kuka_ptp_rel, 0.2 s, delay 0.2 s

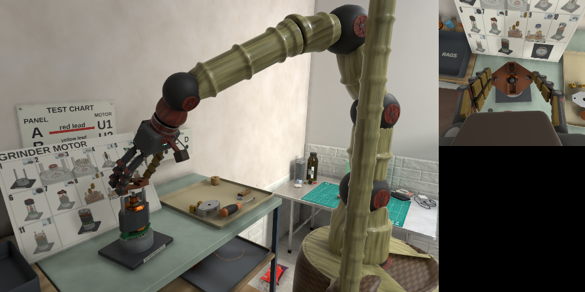R joints -65 -1 21 95 -39 44 70, 401 515 201, 57 19 -80, 32 -95 0, 89. Torso joints 64. Camera -244 781 440, 74 -64 -22, -65 -76 0

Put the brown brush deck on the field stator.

PTP_REL {A1 -0.04, A2 0.13, A3 0.20, A4 0.02, A5 -0.24, A6 -0.25, A7 0.36}
GRIP(79.9)
